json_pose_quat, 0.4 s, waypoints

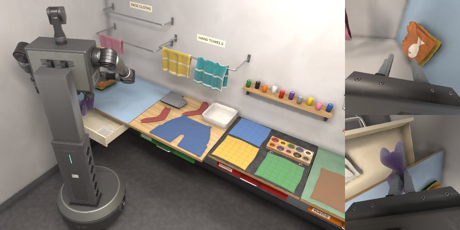R 344 56 907, 32 39 -86, 43 75 50, 10. L 632 84 1005, 85 -14 -50, -49 13 -86, 45. Base. Camera -1396 -762 2112, 80 6 -60, 9 -100 3
{"right": {"position": [0.344, 0.056, 0.907], "rotation": [0.106, 0.260, 0.930, 0.237], "gripper": 0.010}, "left": {"position": [0.632, 0.084, 1.005], "rotation": [0.334, -0.545, 0.673, -0.371], "gripper": 0.045}, "base": [0.000, 0.000, 0.000]}

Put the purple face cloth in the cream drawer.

{"right": {"position": [0.328, 0.088, 0.862], "rotation": [0.107, 0.260, 0.930, 0.239], "gripper": 0.008}, "left": {"position": [0.632, 0.082, 1.005]}}
